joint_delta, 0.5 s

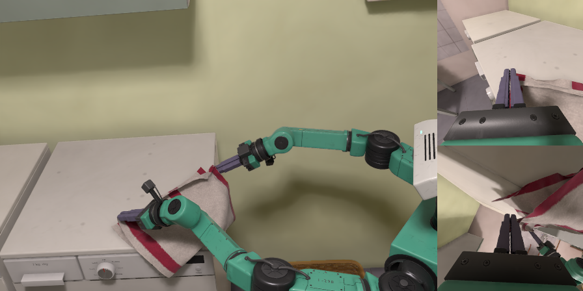R joints 94 21 -92 49 -66 30 136, 716 22 909, 70 56 -43, -71 63 -32, 2. L joints 97 38 -103 58 46 -35 -120, 784 336 921, 90 18 -40, 19 -98 0, 2. Torso joints 542. Camera -108 875 1799, 57 -60 -56, -76 -64 -8

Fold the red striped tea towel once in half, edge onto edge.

R444475540440579495575501 L460451497413477554521498
